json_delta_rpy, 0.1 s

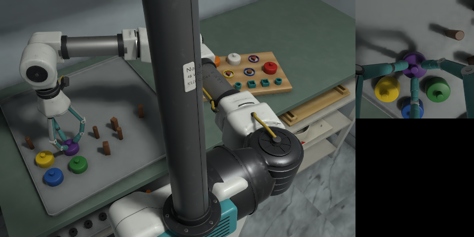R 546 112 44, 0 0 -100, -94 -34 0, 25, tips 0 -19 199, 17 10 199, -16 9 199. Base. Camera -164 134 836, 59 -33 -74, -49 -87 0

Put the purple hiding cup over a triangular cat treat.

{"arm": {"position": {"x": 0.5, "y": -0.7, "z": -0.7}, "grip": 0.10}}
